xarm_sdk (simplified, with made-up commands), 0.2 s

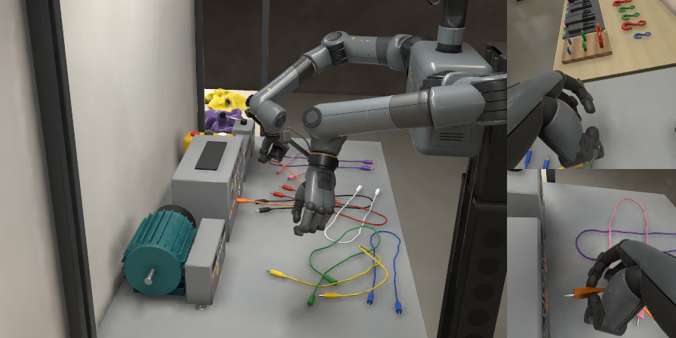R 540 -251 41, 36 -1 -93, -54 -82 -20, 0, tips 14 34 107, 25 54 109, 6 45 63, -14 43 56. L 411 471 201, 37 -6 -93, 29 -94 18, 9, tips 17 -28 107, 26 -64 109, 6 -44 75, -13 -40 66. Base. Camera 388 1640 847, 9 -91 -40, -99 -11 1
right.set_servo_cartesian([539.7, -250.8, 40.8, -167.7, -17.7, -37.3])
right.set_gripper_position(0)
right.move_thumb(13.7, 33.6, 107.2)
right.move_index(24.6, 53.9, 108.8)
right.move_middle(5.6, 45.3, 62.9)
right.move_ring(-13.6, 43.3, 56.0)
left.set_servo_cartesian([411.1, 470.9, 201.2, 169.3, -19.2, 20.6])
left.set_gripper_position(83)
left.move_thumb(17.4, -28.2, 107.3)
left.move_index(25.5, -64.5, 109.1)
left.move_middle(5.6, -43.8, 75.0)
left.move_ring(-13.1, -40.2, 66.3)
base.move(0.0, 0.0, 0.0)

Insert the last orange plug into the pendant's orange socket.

right.set_servo_cartesian([544.8, -251.7, 36.7, -167.6, -17.8, -37.3])
right.move_thumb(18.7, 47.6, 100.2)
right.move_index(23.6, 41.9, 100.7)
right.move_middle(5.6, 45.3, 63.0)
right.move_ring(-13.6, 43.2, 56.1)
left.set_servo_cartesian([410.6, 470.9, 201.4, 169.3, -19.2, 20.6])
left.set_gripper_position(87)
left.move_thumb(17.3, -28.2, 108.1)
left.move_index(26.1, -64.3, 109.1)
left.move_middle(5.6, -44.2, 75.3)
left.move_ring(-13.3, -40.8, 66.5)
base.move(0.1, 0.0, 0.0)
